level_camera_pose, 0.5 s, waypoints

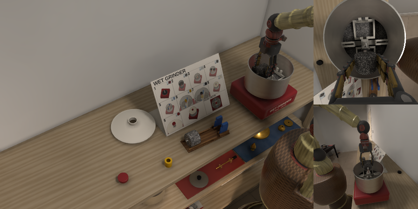R 532 1118 1303, 0 100 1, 53 1 -85, 70. Base. Camera 1360, 0 73 69, 100 1 0
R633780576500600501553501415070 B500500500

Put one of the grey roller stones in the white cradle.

R633784576500600501553501415061 B500501500
